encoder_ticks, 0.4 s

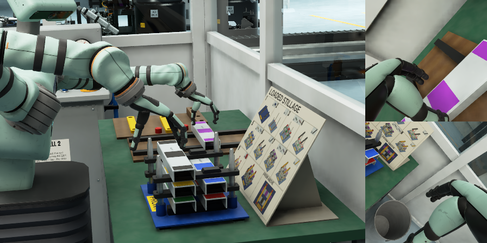R joints 63 146 -59 129 134 -47 17, 334 -445 280, -1 0 -100, 100 0 -1, 81, tips 13 -10 103, 18 89 104, 3 90 105. L joints 48 69 -35 83 82 -67 40, 605 412 87, 0 1 -100, -100 0 0, 64, tips 13 -1 104, 18 -77 105, 3 -78 106. Torso joints 227. Base. Camera 197 -1641 648, 15 95 -26, 99 -17 -3
2766,3706,1372,3518,3577,1513,2243,81,13,-10,103,18,89,104,3,90,105,2598,2836,1653,2994,2977,1283,2508,64,13,-1,104,18,-77,105,3,-78,106,227,0,0,2048

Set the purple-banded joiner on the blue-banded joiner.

2766,3706,1372,3518,3577,1513,2243,81,13,-10,103,18,89,104,3,90,105,2571,2807,1647,2967,2943,1331,2484,64,13,0,104,18,-77,106,3,-78,106,227,0,0,2048
